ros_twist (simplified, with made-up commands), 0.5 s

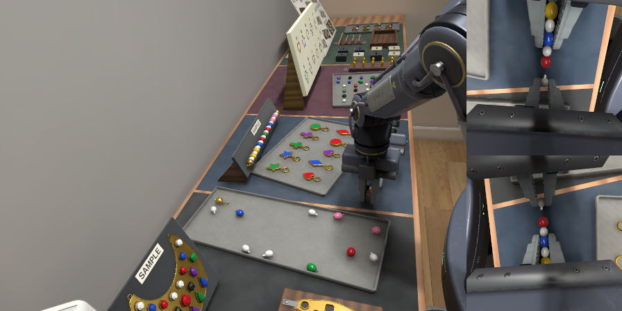R 350 -48 856, -3 57 -82, 100 4 0, 15. L 347 26 867, 0 0 -100, -100 -4 0, 12. Base. Camera 205 719 1440, 49 -69 -53, -85 -50 -14

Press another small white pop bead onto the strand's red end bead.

right_twist: {linear: {x: 0.000, y: -0.001, z: 0.000}, angular: {x: 0.00, y: 0.00, z: 0.00}}
right_gripper: {position: 0.000}
left_twist: {linear: {x: 0.000, y: -0.008, z: -0.018}, angular: {x: 0.00, y: 0.00, z: -0.01}}
left_gripper: {position: 0.000}
cmd_vel: {linear: {x: 0.000, y: 0.000}, angular: {z: 0.000}}
